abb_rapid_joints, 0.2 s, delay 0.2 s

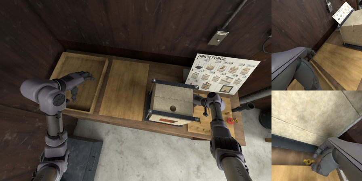R joints 19 25 48 68 -62 -88, 463 -412 25, 2 3 -100, 61 79 4, 6, tips 15 31 124, 22 62 126, 5 43 74, -11 40 66, -27 38 59. L joints 9 20 131 36 -100 -8, 451 270 361, 0 0 -100, -86 50 0, 96, tips 15 25 117, 27 -118 116, 5 -119 117, -17 -119 114, -42 -113 95. Torso joints 786. Base. Head 0 68. Camera 216 0 934, 37 0 -93, 0 -100 0
T_ROB_R: MoveAbsJ [18.9,25.4,47.7,67.7,-62.4,-87.6], vmax, fine, tool0;
T_ROB_R: g_MoveTo 6.4;
T_ROB_R: Set_thumb [15.5,31.2,124.0];
T_ROB_R: Set_index [21.8,61.8,125.6];
T_ROB_R: Set_middle [5.0,43.5,74.3];
T_ROB_R: Set_ring [-11.3,40.3,66.1];
T_ROB_R: Set_little [-27.1,37.7,59.5];
T_ROB_L: MoveAbsJ [8.8,19.8,131.4,35.8,-100.3,-7.8], vmax, fine, tool0;
T_ROB_L: g_MoveTo 96.0;
T_ROB_L: Set_thumb [15.0,25.4,116.9];
T_ROB_L: Set_index [27.4,-118.2,116.3];
T_ROB_L: Set_middle [5.0,-119.1,117.0];
T_ROB_L: Set_ring [-17.5,-119.5,113.8];
T_ROB_L: Set_little [-42.1,-112.8,95.4];
Set_torso [786.4];
Set_base [0.0,0.0,0.0];
Set_head [-0.1,68.5];

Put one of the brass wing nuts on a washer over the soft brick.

T_ROB_R: MoveAbsJ [18.9,25.3,47.4,67.6,-62.2,-87.8], vmax, fine, tool0;
T_ROB_R: g_MoveTo 0.8;
T_ROB_R: Set_thumb [14.7,35.1,124.4];
T_ROB_R: Set_index [20.7,56.8,125.6];
T_ROB_R: Set_middle [5.0,43.4,75.1];
T_ROB_R: Set_ring [-11.3,40.2,66.6];
T_ROB_R: Set_little [-27.1,37.7,60.3];
T_ROB_L: MoveAbsJ [8.8,20.0,131.5,36.0,-100.2,-7.7], vmax, fine, tool0;
T_ROB_L: Set_thumb [14.9,25.0,117.3];
T_ROB_L: Set_index [27.6,-119.0,115.5];
T_ROB_L: Set_middle [5.0,-119.8,117.7];
T_ROB_L: Set_ring [-17.4,-119.5,113.8];
T_ROB_L: Set_little [-42.1,-114.4,94.0];
